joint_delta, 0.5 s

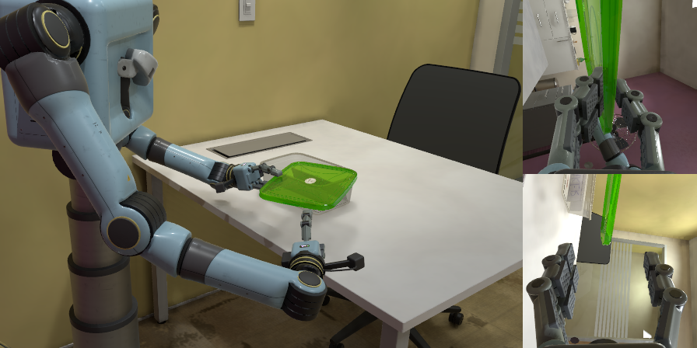R joints 27 4 52 96 -93 155, 499 -54 134, 0 100 5, -21 -5 98, 68. L joints -21 19 94 -29 48 129, 401 224 144, 78 -57 26, -28 5 96, 6. Torso joints 435. Camera 529 -1101 647, -12 93 -35, 99 14 2

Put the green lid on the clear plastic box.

L420489645878265146494
